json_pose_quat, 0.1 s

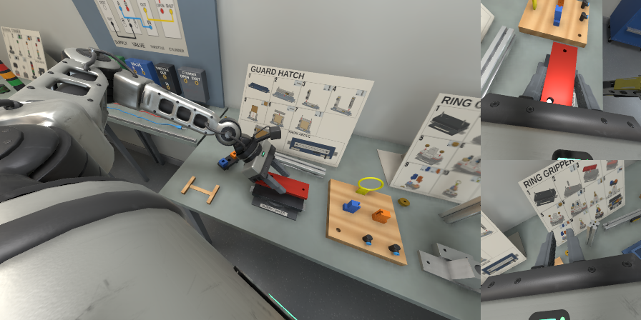R 536 -225 300, 84 -6 -54, -7 -100 1, 20. L 377 109 97, 22 -74 -63, -96 -28 0, 47. Base. Head 38 49. Camera 102 48 479, 52 40 -75, 61 -79 0
{"right": {"position": [0.536, -0.225, 0.300], "rotation": [0.019, 0.877, -0.030, 0.480], "gripper": 0.020}, "left": {"position": [0.377, 0.109, 0.097], "rotation": [0.257, 0.721, -0.544, 0.343], "gripper": 0.047}, "base": [0.000, 0.000, 0.000], "head": [0.660, 0.849]}

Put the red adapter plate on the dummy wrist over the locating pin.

{"left": {"position": [0.376, 0.109, 0.094], "rotation": [0.257, 0.721, -0.545, 0.343], "gripper": 0.037}, "head": [0.659, 0.849]}
